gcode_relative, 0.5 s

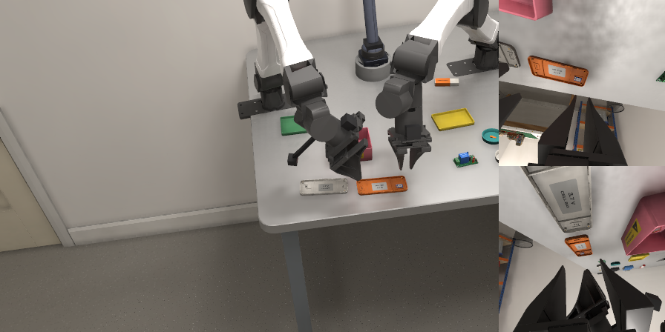R 434 -155 862, 16 69 -71, -98 18 -5, 60. L 452 -47 861, 41 -7 -91, 10 99 -3, 19. Camera 1382 -360 1798, -74 -2 -68, 11 98 -15

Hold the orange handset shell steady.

T1 G91 G1 X2.3 Y2.8 Z-2.7 A0.0 B-0.5 C0.5 S60.1
T2 G91 G1 X0.8 Y-0.4 Z-1.6
